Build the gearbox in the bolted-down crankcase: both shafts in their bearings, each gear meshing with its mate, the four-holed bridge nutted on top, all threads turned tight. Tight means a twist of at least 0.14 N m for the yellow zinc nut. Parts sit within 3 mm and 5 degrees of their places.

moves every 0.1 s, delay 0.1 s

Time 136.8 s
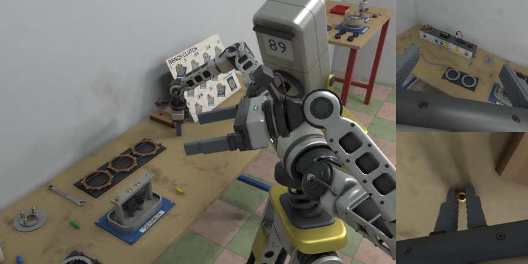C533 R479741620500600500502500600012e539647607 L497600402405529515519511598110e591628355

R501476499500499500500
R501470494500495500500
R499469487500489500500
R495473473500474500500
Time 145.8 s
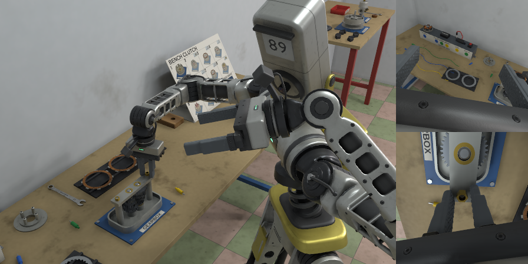C533 R458712514500600500401500512023e493665577 L497599402405529515519511598110e591628355

R500500500500447500500
R500500500500447500500
R500500500500447500500
R500500500500447500500
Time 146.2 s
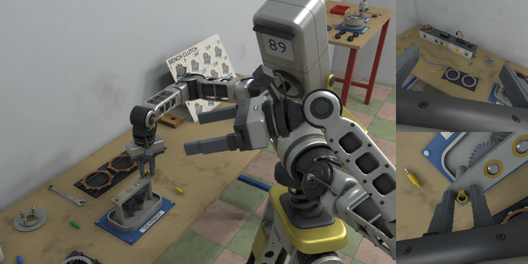C533 R458712514500600500422500437023e493664577 L497599402405529515519511598110e591628355

R500500500500446500500e499493501
R500500500500446500500
R500500500501447500500
R499500500501447500500
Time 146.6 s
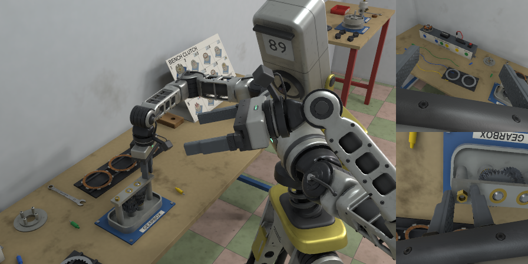C533 R458712514500600500492500400023e493662578 L497599402405529515519511598110e591628355

R500500500500450500477
R500500500500469500500
R500500500500489500500
hold
